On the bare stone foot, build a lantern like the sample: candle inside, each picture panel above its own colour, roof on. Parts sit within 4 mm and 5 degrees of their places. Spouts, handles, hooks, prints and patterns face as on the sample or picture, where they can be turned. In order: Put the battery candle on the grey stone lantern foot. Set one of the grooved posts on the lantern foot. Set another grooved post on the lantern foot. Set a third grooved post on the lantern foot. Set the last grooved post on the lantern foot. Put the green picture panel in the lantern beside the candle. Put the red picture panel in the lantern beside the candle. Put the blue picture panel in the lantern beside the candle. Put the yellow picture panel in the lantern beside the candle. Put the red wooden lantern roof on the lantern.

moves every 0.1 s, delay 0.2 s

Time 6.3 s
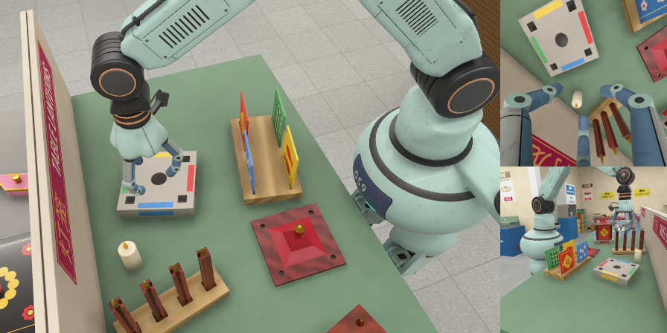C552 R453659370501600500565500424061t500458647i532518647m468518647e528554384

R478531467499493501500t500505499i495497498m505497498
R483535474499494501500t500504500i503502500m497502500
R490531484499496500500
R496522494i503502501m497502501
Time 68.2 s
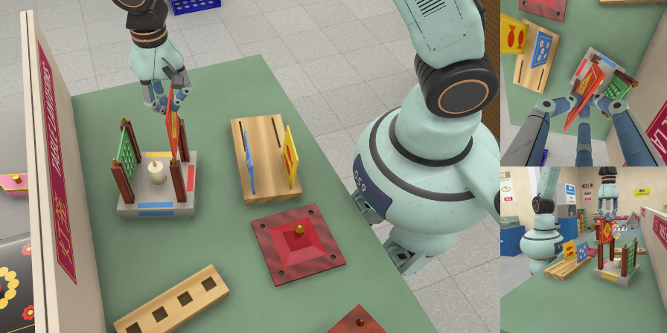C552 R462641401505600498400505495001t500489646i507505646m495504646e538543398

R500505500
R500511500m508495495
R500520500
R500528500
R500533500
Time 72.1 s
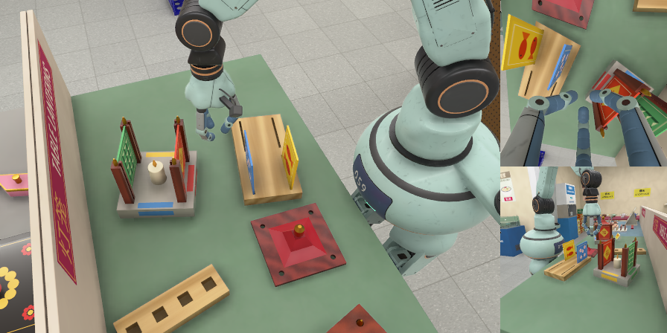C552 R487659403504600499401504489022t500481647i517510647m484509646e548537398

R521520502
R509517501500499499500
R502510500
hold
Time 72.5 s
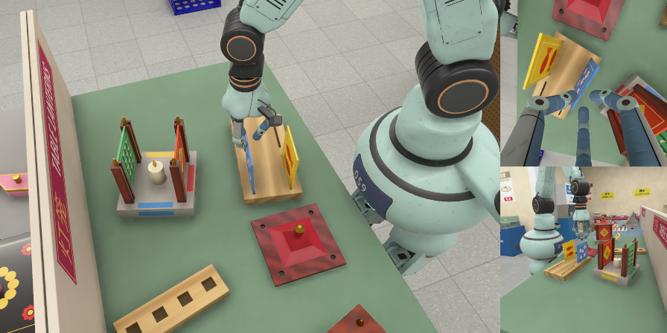C552 R502667404503600501401503485022t500481647i517510647m484509646e552535398

hold
hold
R497503500501500498500
R494507500501500496500t500501500i499500500
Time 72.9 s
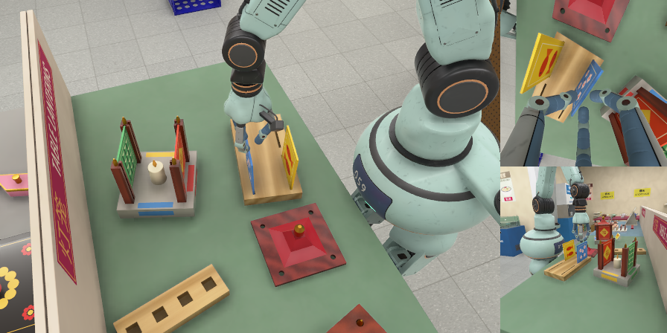C552 R503669404504600501401504485022t500481647i517510647m484509646e550536398

R495514499500500496500t500504498i495497498m505498498
R497518500500500497500t500505500i496498500m504498500
R500517500i496498500
R501513500t500503501i498498501m502499501
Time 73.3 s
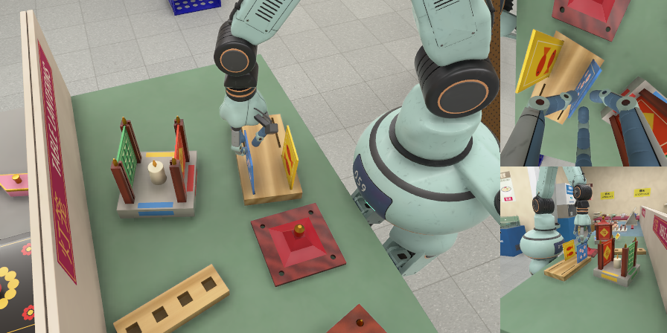C552 R501673404509600501402509485020t500482646i516509646m484509646e545538398

R502507500t500504500i497498500m503498500
Rt500505500i496497500m504498500
R500500500t500505500i496498500m504498500
Rt500499500i499500500m504498500
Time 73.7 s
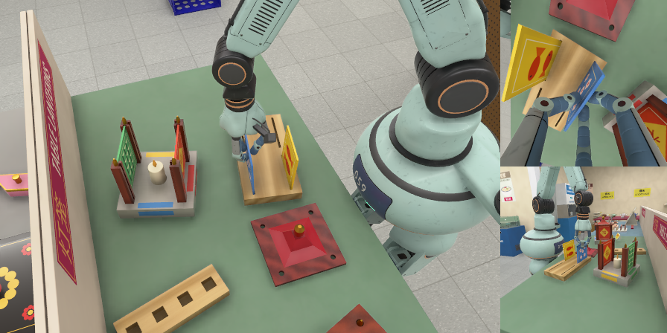C552 R502678404510599501402510485011t500487647i512507647m488507646e541542398

Ri501500500m504497500
Rt500499499m505496499
R500499500m505496500
R499494500t500504499i496498498m503498498
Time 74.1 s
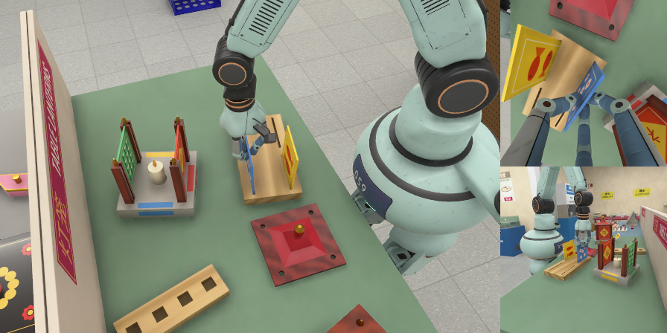C552 R501678404510600501402510485007t500487647i510506647m492506647e541541398

R499487500t500507497i492495496m506496495
R499479500t500510495i488493493m509493492
R499471500
R498461499500502500500t500509496
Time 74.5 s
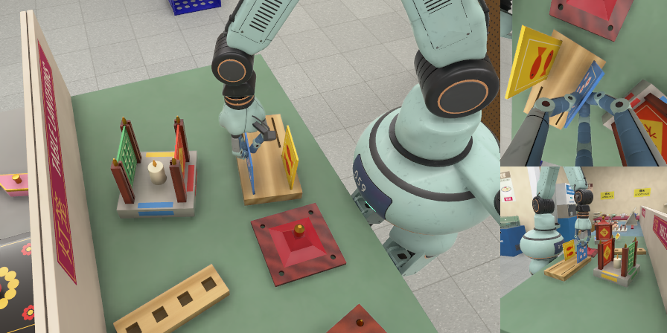C552 R501676404510600501402510485004t500488647i509505646m495505646e543540398

R496454498500506500500
R492451497501512500500
R486450495501519501500
R479454492501525502500
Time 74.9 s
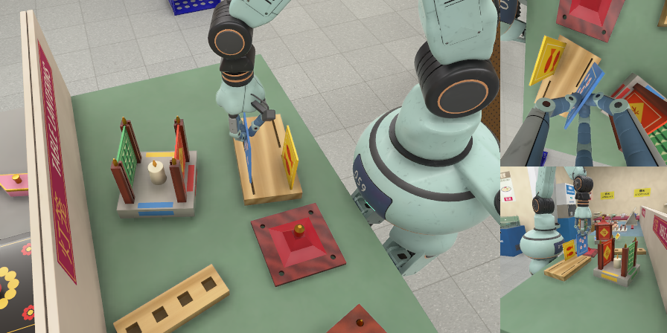C552 R500660403509600501401509489001t500489646i507505645m495504645e554534398

R471459490501529502500
R465466488501532501500
R461472486501533501500
R458478485500533502500
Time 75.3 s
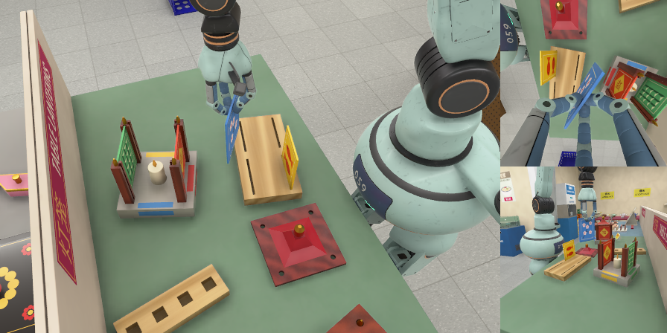C552 R491640400507600500403507524001t500489646i507505645m495504645e561531397

R457483485500533502500
R457488485500532502500
R458492485500532502500
R461496486499533502500
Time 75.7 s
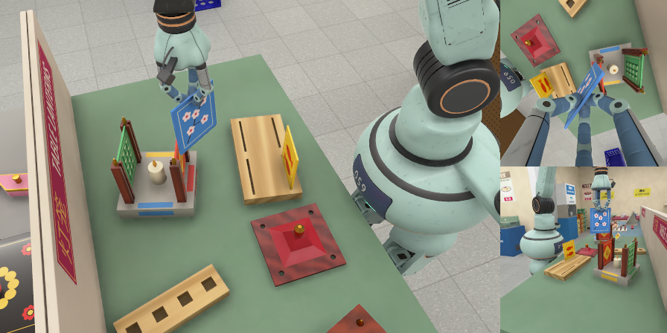C552 R473629394505600499426505567001t500489646i507505645m495504645e551535395

R465499487499533502500
R471503490499531501500
R478507493499528501500
R486510495499519501500
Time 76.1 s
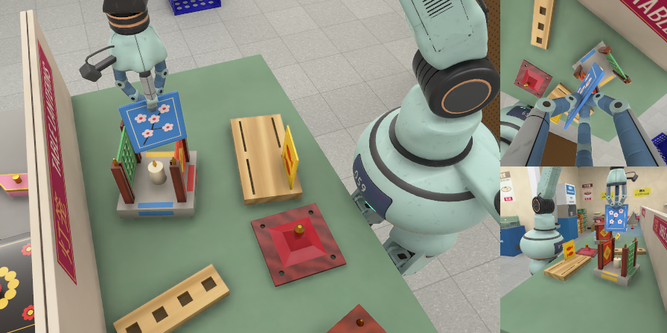C552 R456627388502600497467503594001t500489646i507505645m495504645e539543394

R493511497500510501500
R498507499500504501500
R500502500
hold
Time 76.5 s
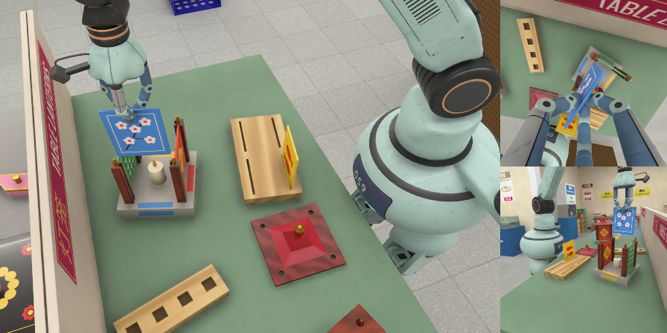C552 R449631386500600496496504600001t500489646i507505645m495504645e533547393

hold
R500501501499499502500
R501503502497499503500
R501507502
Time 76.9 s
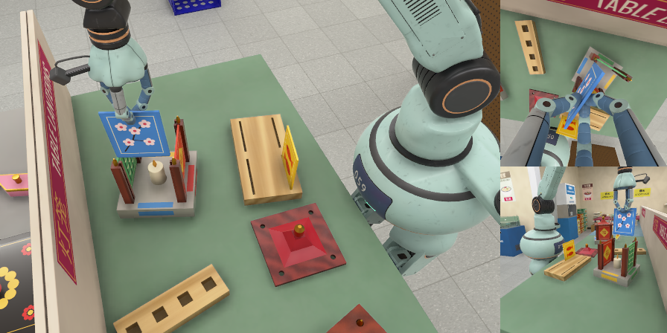C552 R449632386500600496497504600001t500489646i507505645m495504645e533547393

R500511501
R500513500
R500512500
R500510500
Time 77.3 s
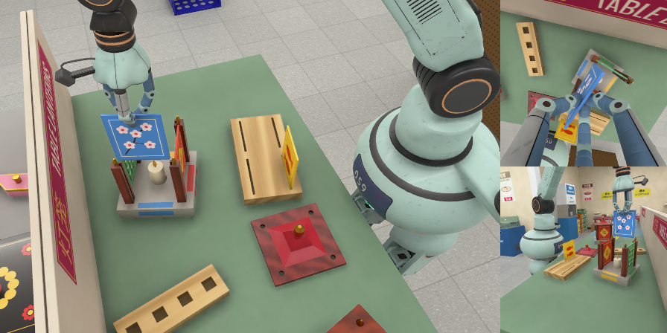C552 R449635386497600493496506600001t500489646i507505645m495504645e534547394

R500508500
R500505500
hold
hold
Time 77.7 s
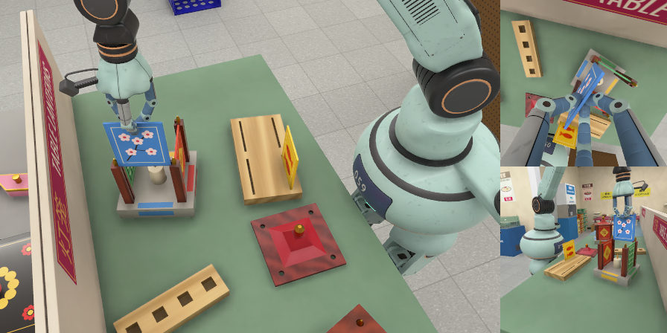C552 R449640386497600493496506600001t500489646i507505645m495504645e533548394

hold
R500505500
R500511500
R500521500
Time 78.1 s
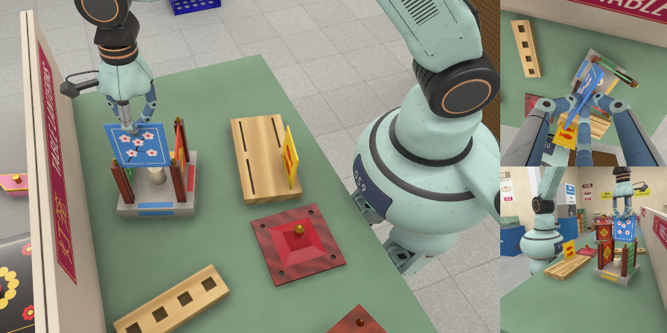C552 R449641386497600493496506600001t500489646i507505645m495504645e533548394

R500528500
R500532500
R500534501
R500533501
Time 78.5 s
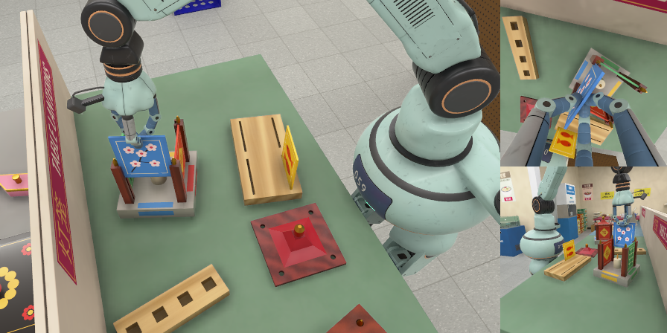C552 R449651386497600493496506600001t500489646i507505645m495504645e530550393

R500532500
R500526500
R500518500
R500513500
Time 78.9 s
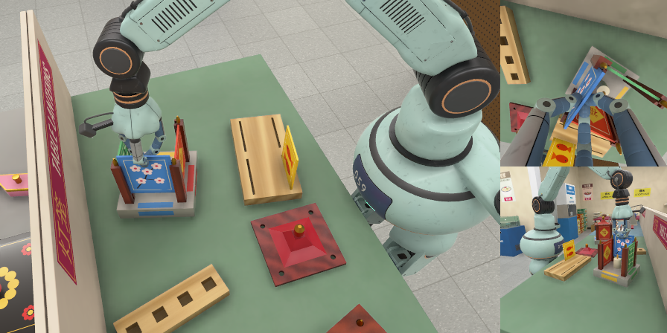C552 R449665386498600494496506600001t500489646i507505645m495504645e525555393

R500509500
R500504500
R500501500
hold
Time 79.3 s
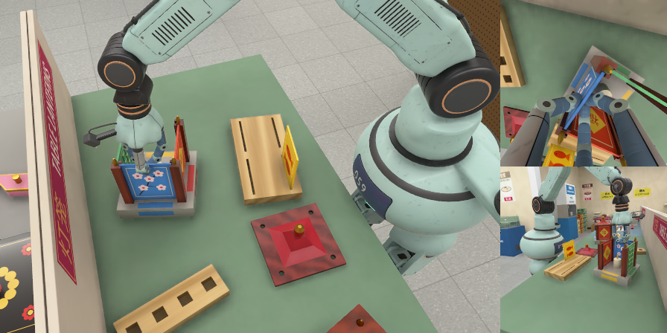C552 R449670386497600493496506600001t500489646i507505645m495504645e523558393

hold
Rt500504498i495497498m504497498
Rt500501500i499500500m501500500
Rt500498500i502501500m498501500
Rt500496500i504502500m496502500
Rt500493500i505503500m492504500
Rt500493499i505503500m491504500
Rt500497500i504502501m493503501
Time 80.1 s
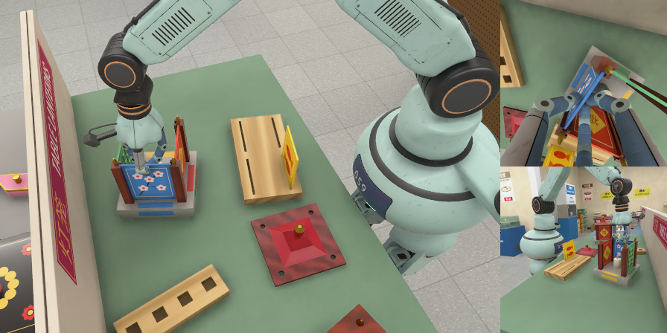C552 R449670386497600493496506600007t500486647i510506646m493506646e523558393

Ri503501501
hold
Rt500501500m499500500
hold
hold
